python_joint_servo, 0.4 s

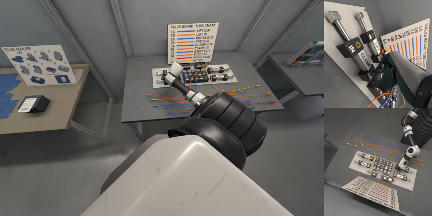R joints 5 38 79 -4 -63 25, 405 -612 61, -24 -43 -87, 87 -49 0, 10, tips 17 29 107, 17 65 108, 6 43 75, -10 40 68, -22 39 59. Torso joints 429. Base. Head -45 60. Camera 40 -52 695, 35 -35 -87, -71 -71 0
arm.servo_j([0.082, 0.666, 1.379, -0.069, -1.102, 0.432])
arm.gripper.move(0.010)
arm.move_thumb(0.017, 0.029, 0.107)
arm.move_index(0.017, 0.065, 0.108)
arm.move_middle(0.006, 0.043, 0.075)
arm.move_ring(-0.010, 0.040, 0.068)
arm.move_little(-0.022, 0.039, 0.059)
torso.move(0.429)
base.move(0.000, 0.000, 0.000)
head.move(-0.784, 1.047)

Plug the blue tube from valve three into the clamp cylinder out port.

arm.servo_j([-0.011, 0.828, 1.458, 0.277, -1.025, 0.532])
arm.move_thumb(0.018, 0.029, 0.106)
arm.move_index(0.017, 0.065, 0.107)
arm.move_middle(0.006, 0.044, 0.076)
arm.move_ring(-0.010, 0.040, 0.067)
arm.move_little(-0.021, 0.039, 0.058)
